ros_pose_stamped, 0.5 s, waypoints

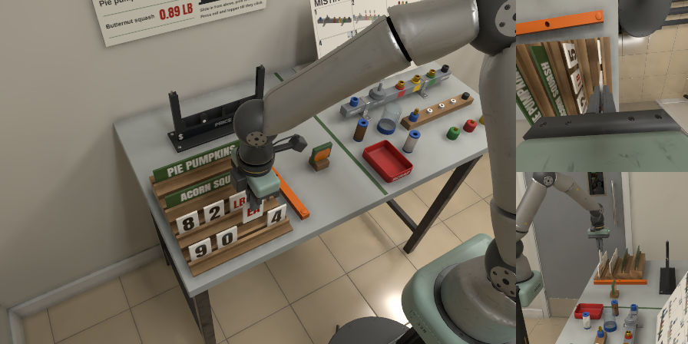R 316 -374 142, 0 0 -100, 1 100 0, 4. Camera 555 25 807, -33 -54 -77, -87 49 4
pose: {position: {x: 0.3160, y: -0.3742, z: 0.1421}, orientation: {x: 0.005, y: 1.000, z: 0.001, w: 0.000}}
gripper: {position: 0.0038}

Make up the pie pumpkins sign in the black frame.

pose: {position: {x: 0.3161, y: -0.3736, z: 0.1646}, orientation: {x: 0.005, y: 1.000, z: 0.000, w: 0.000}}
gripper: {position: 0.0000}
